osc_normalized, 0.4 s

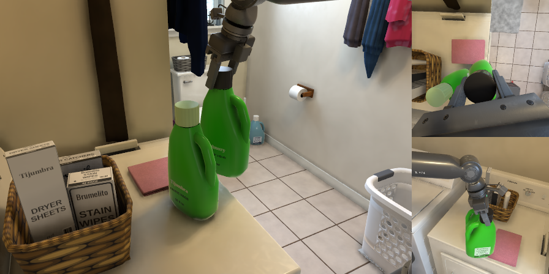R 533 310 1199, 33 12 -94, 33 -94 0, 55. Camera -123 669 1410, 81 -40 -44, -44 -90 0

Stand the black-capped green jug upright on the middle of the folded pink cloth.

[0.449, 0.377, -0.027, -0.002, 0.008, 0.200, 0.24]
